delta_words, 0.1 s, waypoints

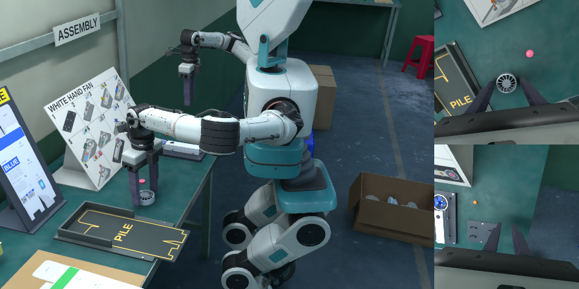R -90 647 1594, 0 100 0, 27 0 96, 30. L -190 730 1040, 0 100 0, 49 0 87, 74. Base. Camera 755, 2 47 88, 100 -4 0

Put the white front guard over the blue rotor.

R near 1 tipaway 0 L down 1 tipaway 0 close 23 B500500500
